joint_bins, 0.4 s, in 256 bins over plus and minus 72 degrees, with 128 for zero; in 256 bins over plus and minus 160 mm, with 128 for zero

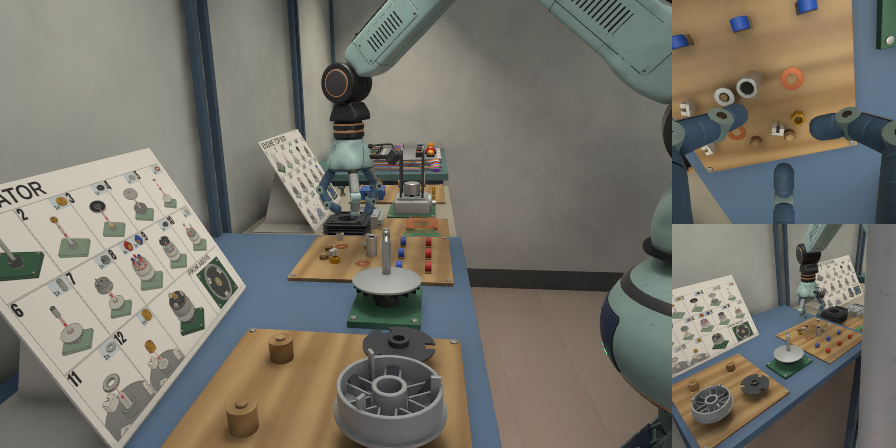R joints 3 32 90 1 51 -68, 532 -24 100, -1 1 -100, 42 91 0, 53, tips 0 -42 144, 27 15 133, -27 15 133. Torso joints 287. Base. Camera 97 789 342, 48 -83 -27, -87 -49 -4

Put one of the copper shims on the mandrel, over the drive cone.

137 149 103 129 132 118 68 128 132 129 122 125 125 134 124 126 128 128 128 128
